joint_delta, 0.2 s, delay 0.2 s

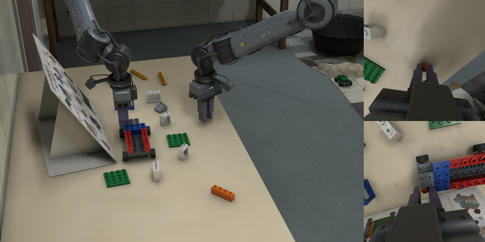R joints 21 20 -66 82 -60 -58 -12, 296 -64 49, 0 0 -100, 73 68 0, 23. L joints -4 34 -76 100 -9 -66 -22, 93 103 19, 1 0 -100, -95 30 -1, 14. Torso joints 698. Base. Camera 1465 940 925, -72 -49 -50, -55 84 -3

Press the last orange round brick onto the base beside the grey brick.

R476518546581389464591500 L474502556560449448509486 B500500500
